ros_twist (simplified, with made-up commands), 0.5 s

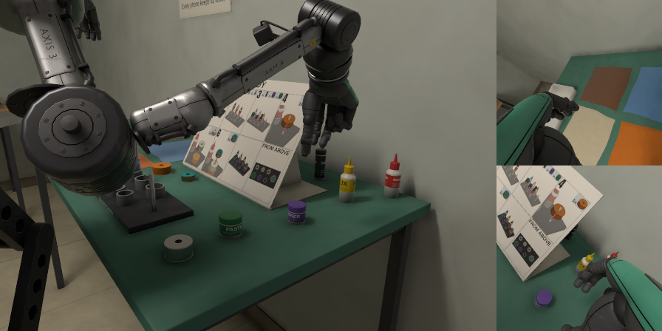R 138 -606 181, 7 13 -99, 89 -45 1, 54, tips 15 13 124, 23 81 125, 6 82 125, -10 40 66, -21 39 60. L 596 -20 379, 1 0 -100, -100 0 -1, 96, tips 15 12 123, 21 -106 124, 4 -106 125, -13 -107 122, -28 -104 102. Base. Camera -471 -507 334, 95 2 -30, 3 -100 0

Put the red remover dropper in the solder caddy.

right_twist: {linear: {x: 0.022, y: -0.087, z: -0.003}, angular: {x: 0.08, y: -0.07, z: -0.61}}
right_gripper: {position: 0.054}
right_thumb: {thumb_x: 0.000, thumb_y: 0.000, thumb_z: 0.000}
right_index: {index_x: 0.000, index_y: 0.000, index_z: 0.000}
right_middle: {middle_x: 0.000, middle_y: 0.000, middle_z: 0.000}
right_ring: {ring_x: 0.000, ring_y: 0.000, ring_z: 0.000}
right_little: {little_x: 0.000, little_y: 0.000, little_z: 0.000}
left_twist: {linear: {x: 0.000, y: 0.000, z: 0.000}, angular: {x: 0.00, y: 0.00, z: 0.00}}
left_gripper: {position: 0.096}
left_thumb: {thumb_x: 0.000, thumb_y: 0.000, thumb_z: 0.000}
left_index: {index_x: 0.000, index_y: 0.000, index_z: 0.000}
left_middle: {middle_x: 0.000, middle_y: 0.000, middle_z: 0.000}
left_ring: {ring_x: 0.000, ring_y: 0.000, ring_z: 0.000}
left_little: {little_x: 0.000, little_y: 0.000, little_z: 0.000}
cmd_vel: {linear: {x: 0.000, y: 0.000}, angular: {z: 0.000}}
